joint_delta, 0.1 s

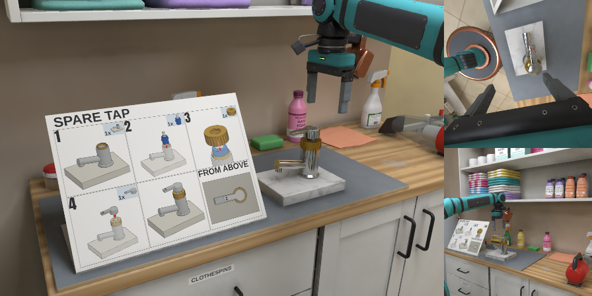R joints 1 -15 96 0 99 84, 491 -8 249, 0 0 -100, 100 8 0, 100. Base. Camera -275 599 486, 86 -37 -35, -40 -92 0

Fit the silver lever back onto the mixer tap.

done
